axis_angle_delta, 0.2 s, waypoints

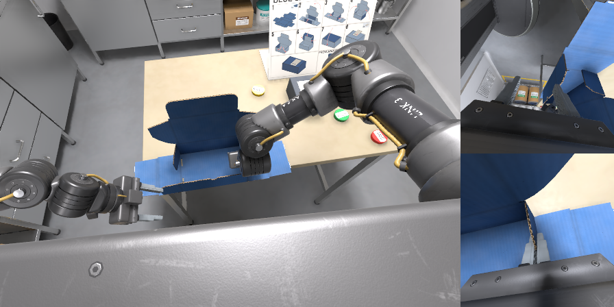R 453 -81 879, 51 4 -86, 7 -100 0, 3. L 292 182 950, 5 -60 -80, 100 0 7, 66. Base. Head -6 63. Camera 111 -5 1579, 45 -4 -89, -10 -100 0

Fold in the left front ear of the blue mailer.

right position: 0.1 0.0 -0.3; rotation: 0.35 -0.94 -0.04 0.5; gripper: 0.0
left position: -0.4 0.4 -5.4; rotation: -0.31 0.69 0.65 5.3
base: 0.0 0.0 0.0
